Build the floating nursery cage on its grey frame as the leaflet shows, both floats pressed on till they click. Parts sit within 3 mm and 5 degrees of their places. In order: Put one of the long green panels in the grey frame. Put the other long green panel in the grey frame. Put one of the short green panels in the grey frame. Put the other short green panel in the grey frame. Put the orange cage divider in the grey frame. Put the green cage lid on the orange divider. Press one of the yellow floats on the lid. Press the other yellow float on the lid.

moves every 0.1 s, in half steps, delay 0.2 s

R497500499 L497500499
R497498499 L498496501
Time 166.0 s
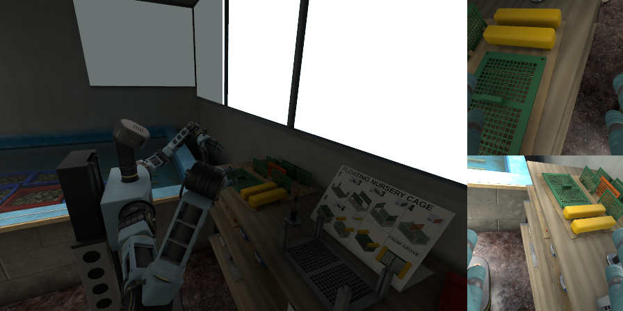C520 R487575396499546589596475514112t519434631i519566631m481566631r481434631e455616330 L471604549561560449428517433112t519566631i519434631m481434631r481566631e384624567

R497492499e500492500 L498490501e502492499
R498482501e500482500 L498482501e502482499
R498470501e500472500 L497472499e500472500
R498462501e500462500 L497462499e498462501
R497452499e500452500 L497452499e502456499
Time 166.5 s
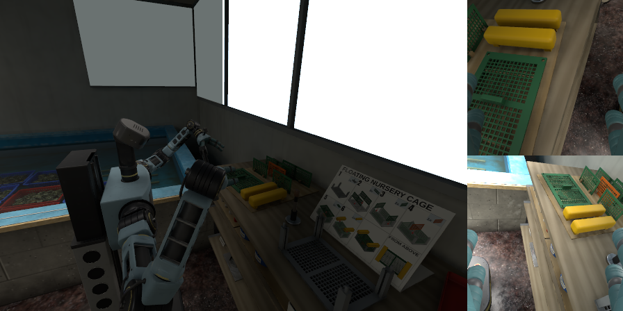C520 R487573396499546589596475514112t519434631i519566631m481566631r481434631e455614330 L471602549561560449428517433112t519566631i519434631m481434631r481566631e384622567

R497442499e497442499 L498442501e504446501
R497438499e497438499 L498438501e508446500
R497440499e497438499 L498440501e506446500
R496446501e497446499 L497446499e504452499
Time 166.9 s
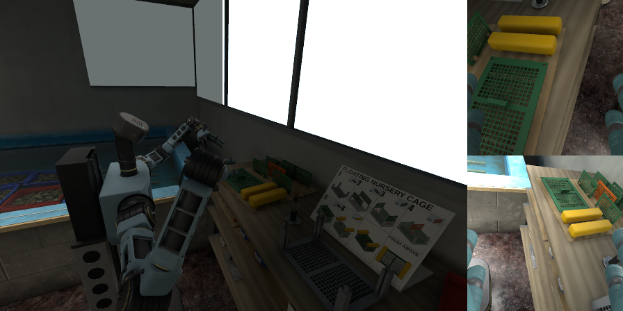C520 R487565396499546589596475514112t519434631i519566631m481566631r481434631e455605329 L471594549561560449428517433112t519566631i519434631m481434631r481566631e384614568

R496446501e500446500 L497446499e502450499
R498446501e500446500 L497446499e500448500
R497446499e500448500 L497446499e500448500
R497450499e500450500 L497448499e500450500
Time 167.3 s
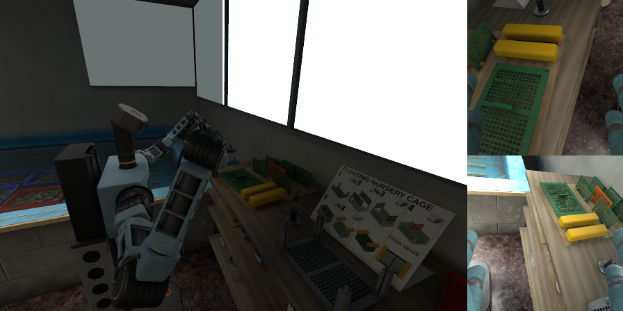C520 R487556396499546589596475514112t519434631i519566631m481566631r481434631e455596329 L471585549561560449428517433112t519566631i519434631m481434631r481566631e385606567

R497450499e500450500 L497450499e502452499
R497450499e500450500 L498450501e500450500
R497450499e500450500 L498450501e500450500
R497452499e500454500 L498452501e500452500
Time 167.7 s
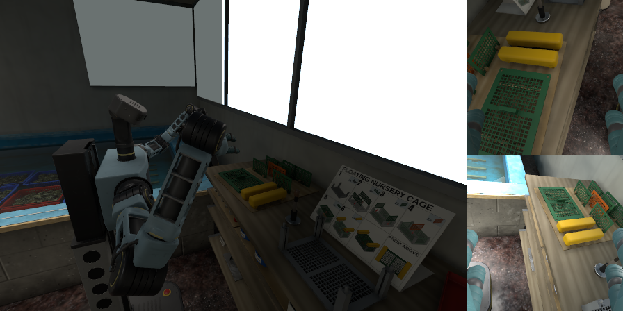C520 R487548396499546589596475514112t519434631i519566631m481566631r481434631e454588329 L471577549561560449428517433112t519566631i519434631m481434631r481566631e385597567

R498452501e500452500 L497452499e502454499
R498450501e500450500 L497450499e502452499
R496448501e500448500 L497448499e502450499
R496448499e500448500 L497448499e500448500
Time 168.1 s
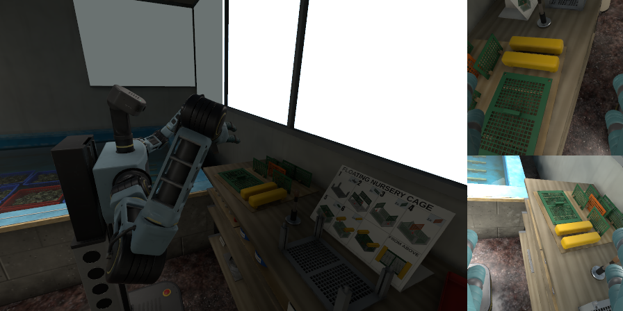C520 R487540396499546589596475514112t519434631i519566631m481566631r481434631e454580329 L471569549561560449428517433112t519566631i519434631m481434631r481566631e385589567

R496448499e500448500 L497448499e500450500
R497452499e500452500 L498452501e500452500
R497452499e500452500 L498450501e502452499
R497450499e500452500 L498450501e500452500
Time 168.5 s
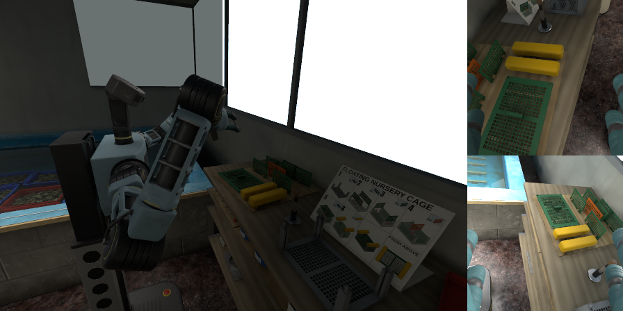C520 R487532396499546589596475514112t519434631i519566631m481566631r481434631e454572329 L471561549561560449428517433112t519566631i519434631m481434631r481566631e385581568

R498450501e500450500 L496450499e502452499
R498450501e500450500 L496450499e500450500
R497446499e500448500 L496448499e502450499
R497446499e500446500 L497446499e500446500
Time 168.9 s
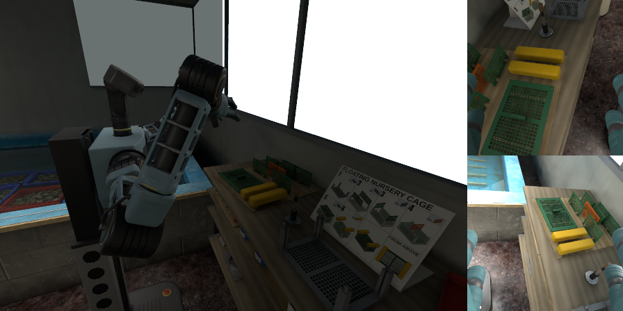C520 R487524396499546589596475514112t519434631i519566631m481566631r481434631e454564329 L471553549561560449428517433112t519566631i519434631m481434631r481566631e385573567

R496444499e500446500 L497444499e502446499
R496444499e500444500 L497442499e500444500
R496446499e500446500 L498444501e500444500
R497446499e500446500 L498446501e500446500
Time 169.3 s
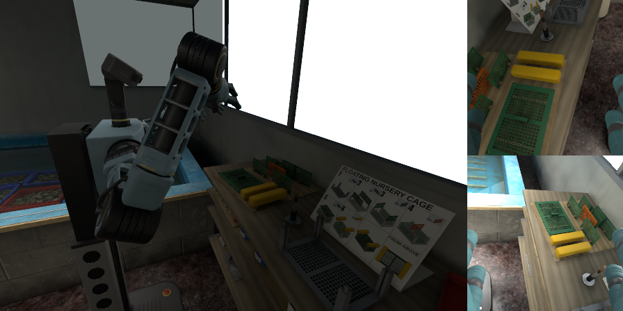C520 R487515396499546589596475514112t519434631i519566631m481566631r481434631e455555329 L471544549561560449428517433112t519566631i519434631m481434631r481566631e385565567

R498446501e500446500 L498446501e500448500
R498446501e500446500 L497448499e502448499
R498446501e500446500 L497446499e500448500
R496450499e500450500 L497450499e500450500
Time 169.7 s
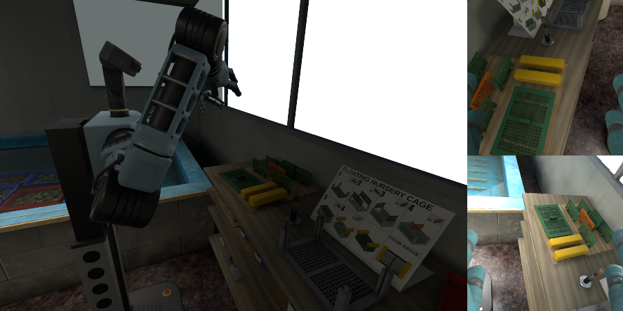C520 R487506396499546589596475514112t519434631i519566631m481566631r481434631e455546329 L471536549561560449428517433112t519566631i519434631m481434631r481566631e385556567

R496456499e502458499 L496454499e498454501
R496464499e503466501 L496464499e494458500
R497474499e503476501 L496474501e494468500
L498486501
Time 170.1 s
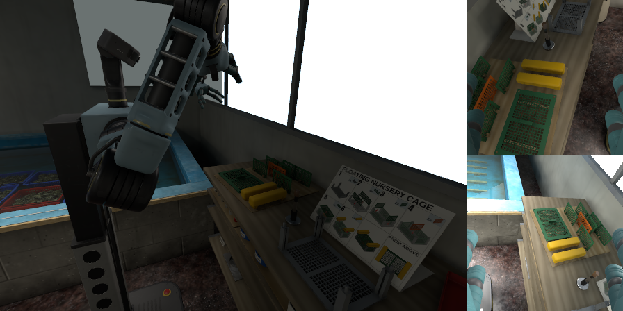C520 R487499396499546589596475514112t519434631i519566631m481566631r481434631e455539329 L471528549561560449428517433112t519566631i519434631m481434631r481566631e384548568

hold
hold
hold
hold
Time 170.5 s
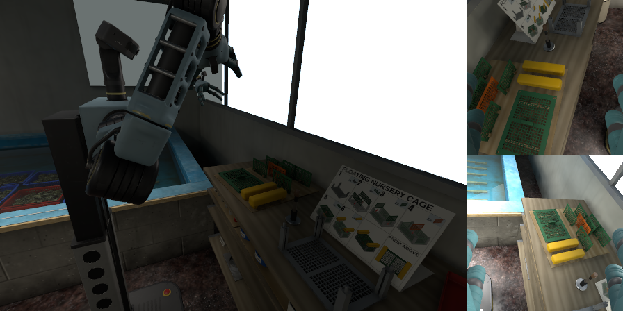C520 R487497396499546589596475514112t519434631i519566631m481566631r481434631e455538329 L471526549561560449428517433112t519566631i519434631m481434631r481566631e383546568

hold
B501500503
B503499509
B505498517
B507497524
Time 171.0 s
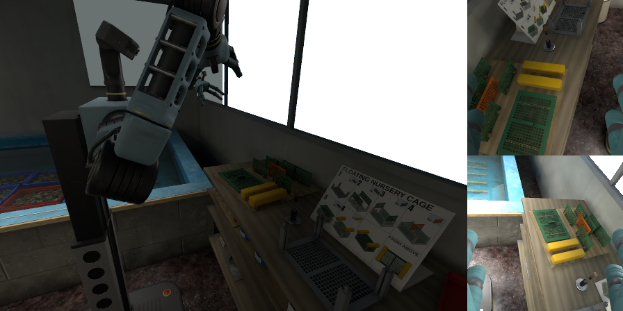C520 R487496397499546589596475514112t519434631i519566631m481566631r481434631e456538330 L471525550562560449428517433112t519566631i519434631m481434631r481566631e383546568

B510496531
B512496538
B514495545
B515495551
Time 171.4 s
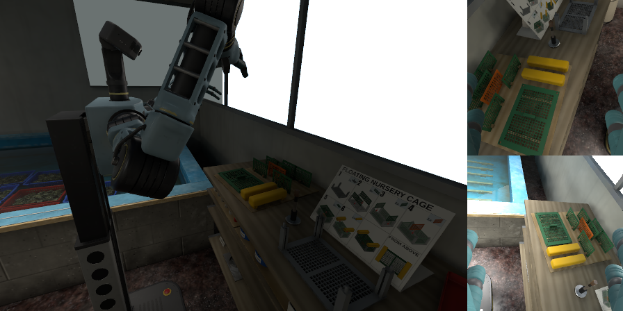C520 R494496405492546588594475521112t519434631i519566631m481566631r481434631e469538337 L466525556565560454433517428112t519566631i519434631m481434631r481566631e376546567

B518494557
B519494563
B521493568
B522493573
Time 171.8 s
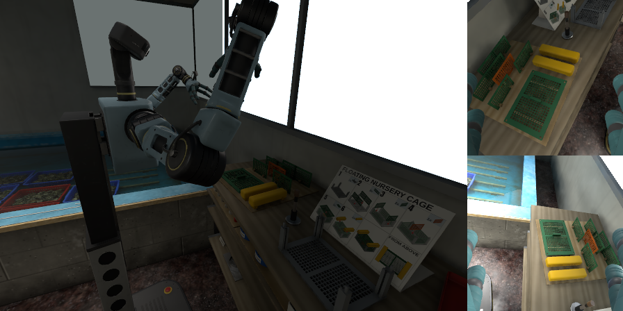C520 R504496422479546586590475535112t519434631i519566631m481566631r481434631e492538353 L454525568572560464445518418112t519566631i519434631m481434631r481566631e363546565

B524492577
B525492580
B526492583
B527492585
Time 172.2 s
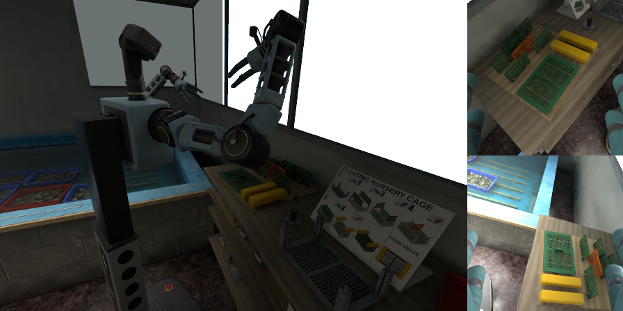C520 R515496449461546580580475554112t519434631i519566631m481566631r481434631e518538379 L435525581577560480463517409112t519566631i519434631m481434631r481566631e346546558

B527492587
B527492588
B527492589
B528491589
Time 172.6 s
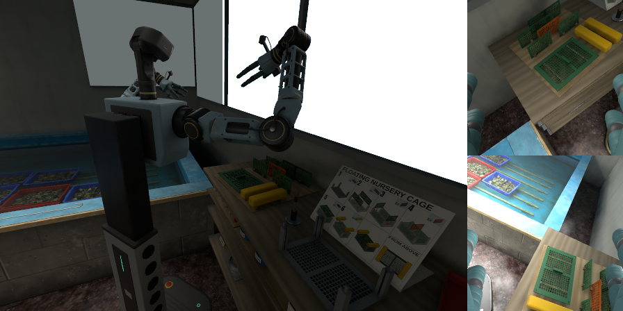C520 R520496483443546568565475572112t519434631i519566631m481566631r481434631e540538416 L410525591580560500487517402112t519566631i519434631m481434631r481566631e329546547

B527491588
R497498499 B527492586
B526492584
B526492582
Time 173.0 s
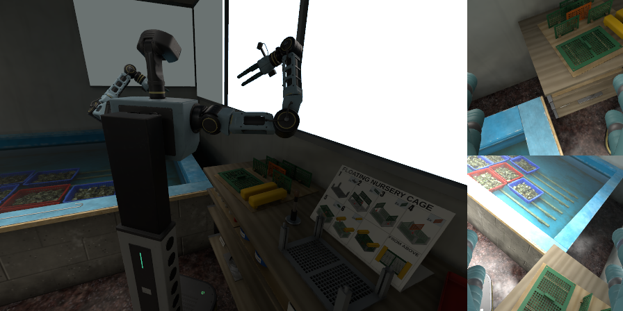C520 R516496517427546551545475586112t519434631i519566631m481566631r481434631e552538457 L383525594577560520512517402112t519566631i519434631m481434631r481566631e315546531

B524492579
B523493575
B522493570
B520494565
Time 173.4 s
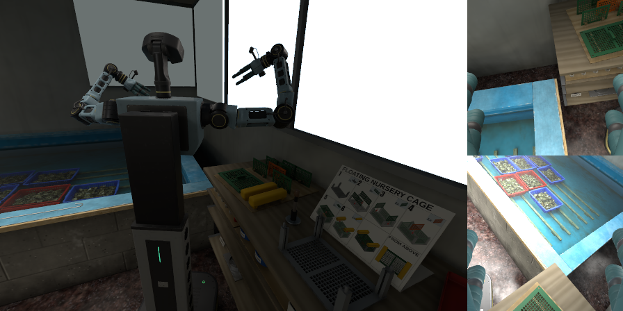C520 R505496547418546533524475594112t519434631i519566631m481566631r481434631e554537496 L357525591571560537534517408112t519566631i519434631m481434631r481566631e306546514

B518494560
B517495555
B515495549
B513495542
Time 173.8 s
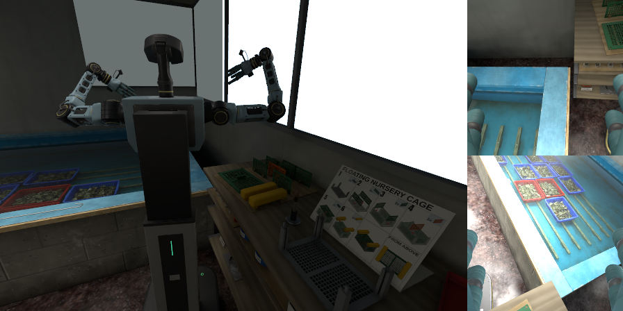C520 R491496568413546517506475597112t519434631i519566631m481566631r481434631e549538526 L338525584562560550550517415112t519566631i519434631m481434631r481566631e302546500

B510496535
B509497528
B506498520
B504498513
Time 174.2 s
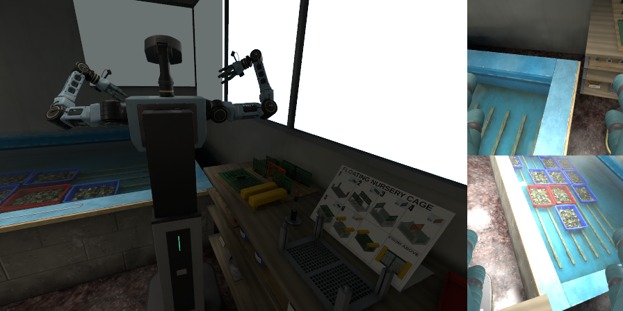C520 R481496580412546507495475597112t519434631i519566631m481566631r481434631e544538543 L327525578556560557560517422112t519566631i519434631m481434631r481566631e301546491

hold
hold
hold
R502508499501502497500t500511500i500490500m500490500r500510500
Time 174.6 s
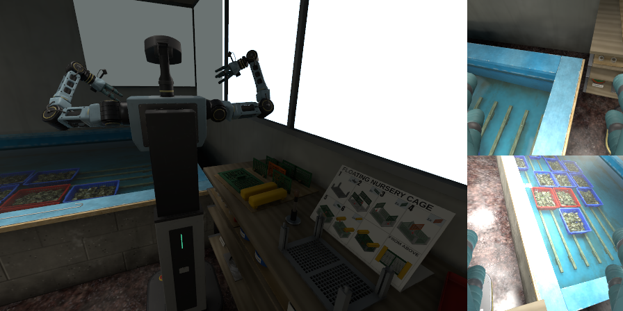C520 R478496583411546504492475596112t519434631i519566631m481566631r481434631e543538547 L324525576554560558562517424112t519566631i519434631m481434631r481566631e301546489

R504520505505502494500t500512500i500488500m500488500r500512500
R508542512508506491500t500511500i500489500m500489500r500511500
R512562519512508486500t500510499i500490499m500490499r500510499
R523586528514514479500t500511500i500489500m500489500r500511500
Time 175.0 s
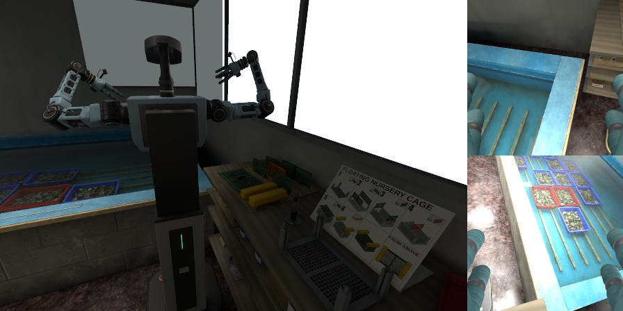C520 R478498584412547506492474596096t519445631i519557632m481557632r481443632e543540547 L324525576554560558562517424112t519566631i519434631m481434631r481566631e301546490

R532606534519520473500t500511500i500489500m500489500r500511500
R545618536518526471500t500512500i500489500m500489500r500511500
R553624536518530469500t500512500i500489500m500489500r500511500e479596488
R564622532515534468500t500512500i500489500m500489500r500511500e488586462
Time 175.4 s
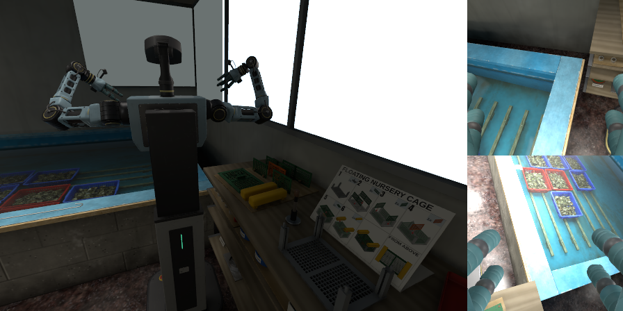C520 R482512589419556517497466594071t519457631i519545631m481545631r481455631e540553550 L324525576554560558562517424112t519566631i519434631m481434631r481566631e301546490

R573618528511536467500t500512500i500489500m500489500r500511500e499570437
R586612520506540467500t500505500i500488500m500488500r500512500e506556419
R594608513503540468500t500505500i500494500m500494500r500506500e511544407
R602602504499542469500t500503500i500494500m500494500r500506500e512532396
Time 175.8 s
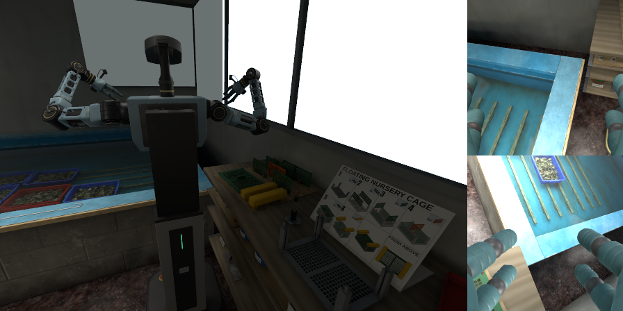C520 R493533595434565536508458590044t519472631i519532631m481532631r481468631e538567542 L324525576555560558562517424112t519566631i519434631m481434631r481566631e301546490

R606598498495542470500t500505499i500494499m500494499r500506499e512520390
R610592491491542471500t500512497i500482495m500482495r500518495e512504383
R614590483489542472500t500501500i500498500m500498500r500502500e509490382
R616584477486540475500t500497501e504486392
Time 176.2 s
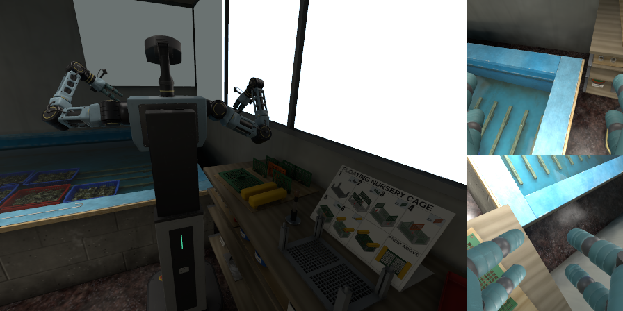C520 R509550597455575549521456587032t519477631i519524631m481524631r481476631e540571524 L324525576555560558562517424112t519566631i519434631m481434631r481566631e301546490

R619582472485538479500e496492411
R621580471483536484500
R620582469481536487500i500502500m500502500r500498500
R618584470481534491500
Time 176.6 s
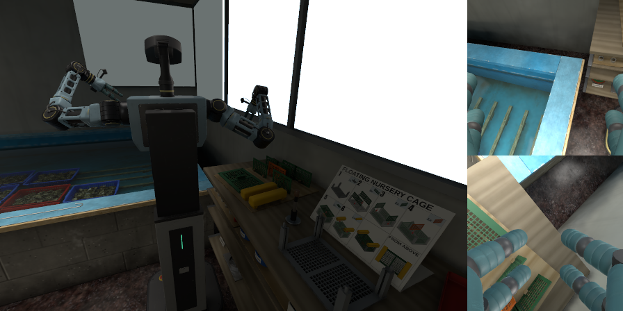C520 R529564594476583550535459584030t519476631i519523631m481523631r481477631e539570509 L324525576555560558562517424112t519566631i519434631m481434631r481566631e301546490

R616588470480532498500
R613592473482530503500
R609598474484530509500
R604604478485530513500
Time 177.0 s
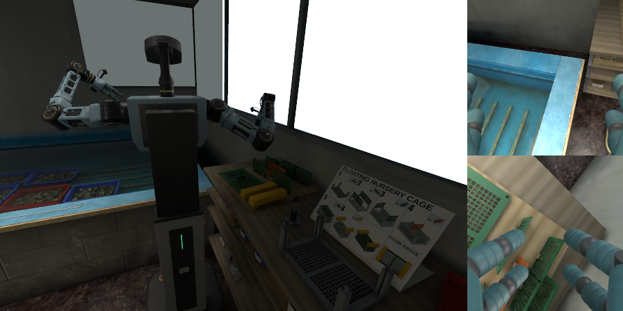C520 R548578589488589544549466581032t519476631i519524631m481524631r481476631e538571503 L324525576555560558562517424112t519566631i519434631m481434631r481566631e301546490

R601610481487532519500
R595614483489532520500
R591618484493534523500
R587618484494538523500
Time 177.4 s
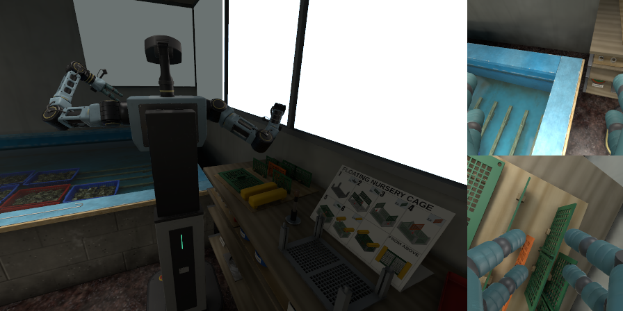C520 R565595585487591538564478574032t519476631i519524631m481524631r481476631e537572502 L324525576555560558562517424112t519566631i519434631m481434631r481566631e301546490

R582616481496538520500
R572602482497538518500
R559586482496532514500
R542562487499524509500
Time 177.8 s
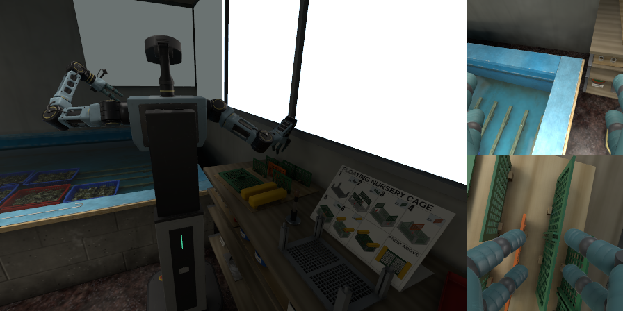C520 R580614582483591538579490560032t519476631i519524631m481524631r481476631e537573506 L324525576554560558562517424112t519566631i519434631m481434631r481566631e301546490

R529542491500518506500
R516522497
R508508498
hold
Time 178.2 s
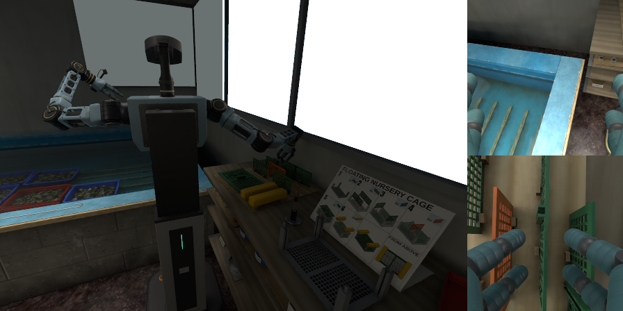C520 R587625580483590539587496549032t519476631i519524631m481524631r481476631e538574510 L324525576554560558562517424112t519566631i519434631m481434631r481566631e301546490

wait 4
R497498499
hold
hold
R499498498
hold
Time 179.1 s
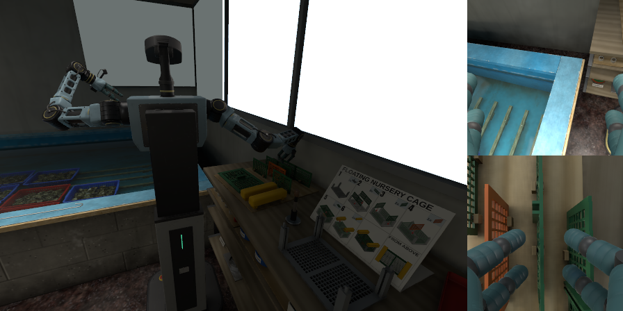C520 R587625580483590540588495547032t519476631i519524631m481524631r481476631e538574510 L324525576554560558562517424112t519566631i519434631m481434631r481566631e301546490

hold
R499512498t500505500i500495500m500495500r500505500
R499526498498500501500
R497540499t500506500i500495500m500495500r500505500e494514514
R499546498t500506500i500495500m500495500r500505500
R499546498t500506500i500495500m500495500r500505500
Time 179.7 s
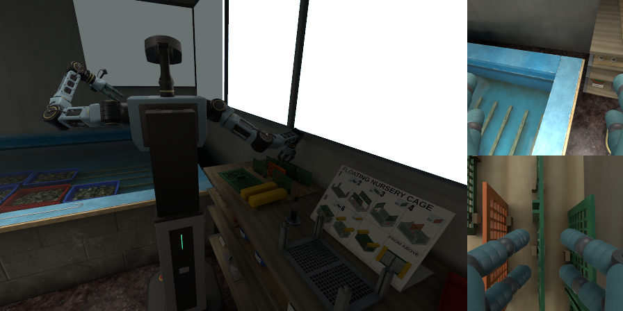C520 R587629580483591539588496547023t519481631i519520631m481520631r481480631e537575511 L324525576554560558562517424112t519566631i519434631m481434631r481566631e301546490

R499540498t500506500i500495500m500495500r500505500
R499524498t500506500i500495500m500495500r500505500
R499512498t500506500i500495500m500495500r500505500
Rt500506500i500495500m500495500r500505500
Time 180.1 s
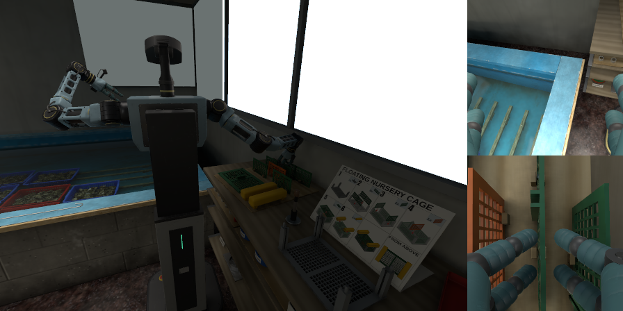C520 R587635580483591539588496548010t519488631i519514631m481514631r481486631e536577513 L324525576554560558562517424112t519566631i519434631m481434631r481566631e301546490

Rt500506500i500495500m500495500r500505500
Ri500495500m500495500r500505500
Rt500500499i500500499m500495500r500505500
Rt500503499i500497499m500499500r500501500
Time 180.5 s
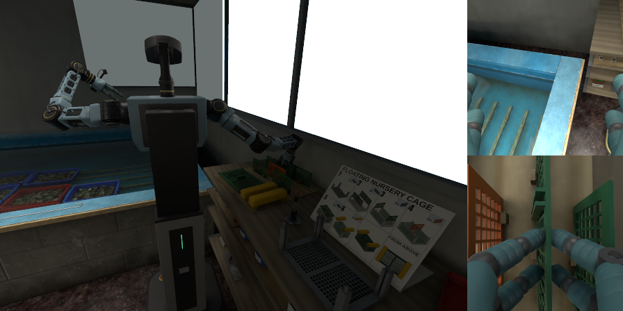C520 R587636580483591539588496547001t519493632i519511632m481509631r481491631e536577513 L324525576554560558562517424112t519566631i519434631m481434631r481566631e301546490

R499498498t500507497i500491496m500493497r500507497
R499496498t500511495i500485493m500487493r500513493
R499490498t500512494i500482491m500483491r500516491
R499476498
R499462498
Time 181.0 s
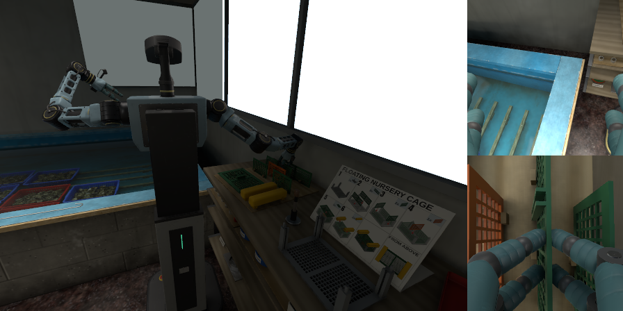C520 R587636580483591539588496547000t519495631i519510631m481508631r481493631e536577513 L324525576554560558562517424112t519566631i519434631m481434631r481566631e301546490

R499448498m500485492r500514493
R499442498i500483492
R499446498
R499458498500498500500
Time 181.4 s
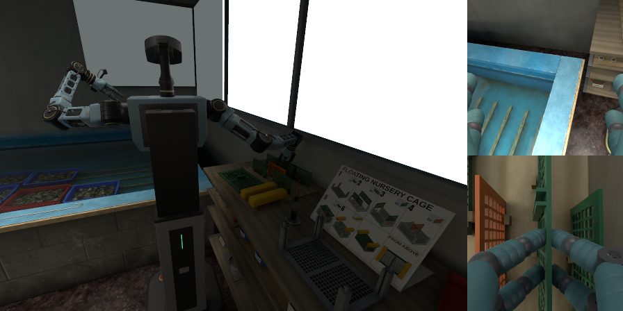C520 R587629581483591539588496547000t519495631i519510631m481507631r481493630e537575511 L324525576554560558562517424112t519566631i519434631m481434631r481566631e301546490

hold
R499488498
hold
hold
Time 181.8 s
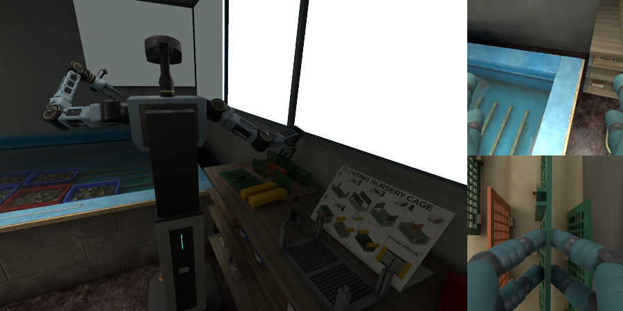C520 R587624581483591538588496548000t519495631i519510631m481507631r481493630e538573510 L324525576554560558562517424112t519566631i519434631m481434631r481566631e301546490

hold
R500490492499504498500
R497480484497508499500
R495462470494514495500e490504468
R491442459492522494500
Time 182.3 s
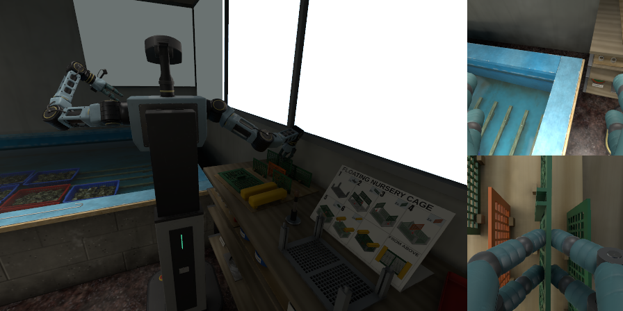C520 R587623580484591538588496547000t519495631i519510631m481507631r481493630e538573509 L324525576554560558562517424112t519566631i519434631m481434631r481566631e301546490

R489420443489530493500
R486404429487538491500
R483396419486542490500
R484394415486546488500
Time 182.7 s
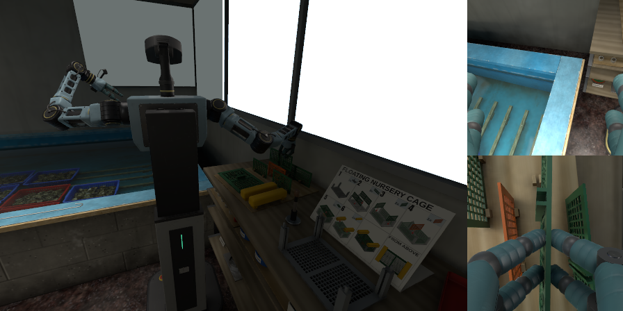C520 R586612572493594535594494533000t519495631i519510631m481507631r481493630e536573500 L324525576554560558562517424112t519566631i519434631m481434631r481566631e301545490

R484400413488548487500e479488439
R484406413488550487500e477490446
R483418411490550488500e474494451
R485426410492550488500
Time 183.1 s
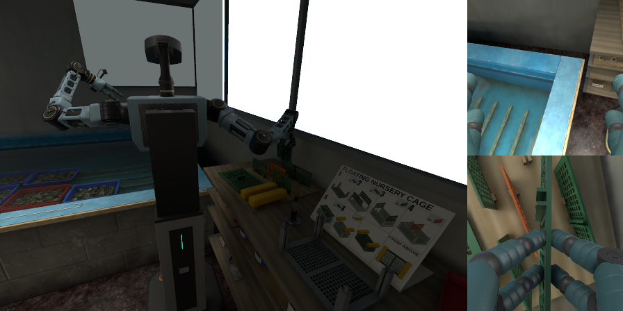C520 R583595558509596528599489508000t519495631i519510631m481507631r481493630e532571489 L324525576554560558562517424112t519566631i519434631m481434631r481566631e301546490

R484440409492550488500
R486452408494550487500
R484466409495550489500
R486476406496550489500
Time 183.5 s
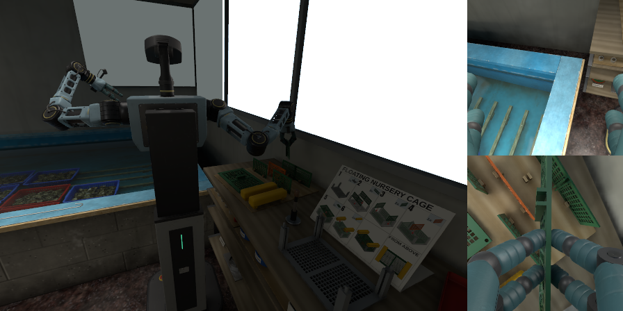C520 R581585544523595519596481481000t519495631i519510631m481508631r481493630e527570481 L324525576554560558562517424112t519566631i519434631m481434631r481566631e301545490

R485486404496550489500e450512459
R485492404498550488500e446516462
R485498404499552490500e443518465
R484500402500552492500e441516466
